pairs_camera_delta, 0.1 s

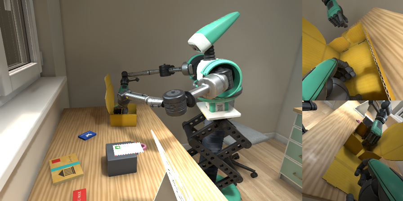R -195 15 1435, -3 97 24, 8 24 -97, 28, tips 16 17 107, 16 77 107, 6 44 74, -10 40 66, -22 39 60. L -173 122 1154, -5 95 31, 34 31 -89, 43, tips 14 -18 124, 22 -75 125, 4 -77 125, -12 -77 122, -27 -79 109. Base. Camera 495, 5 -95 -31

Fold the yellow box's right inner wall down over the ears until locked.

R: position x=+1 y=+27 z=+5 rotation rx=+0.0 ry=+0.1 rz=-0.1 grip=-1 thumb thumb_x=+1 thumb_y=+0 thumb_z=+0 index index_x=+0 index_y=+0 index_z=+0 middle middle_x=+0 middle_y=+0 middle_z=+0 little little_x=+0 little_y=+0 little_z=+0 | L: position x=+0 y=+13 z=+1 rotation rx=-0.3 ry=+0.2 rz=-0.4 grip=-15 thumb thumb_x=-1 thumb_y=-4 thumb_z=+0 index index_x=+0 index_y=+1 index_z=+0 middle middle_x=+0 middle_y=+1 middle_z=+0 ring ring_x=+0 ring_y=+0 ring_z=+0 | base forward=+0 left=+0 turn_left=+0.0
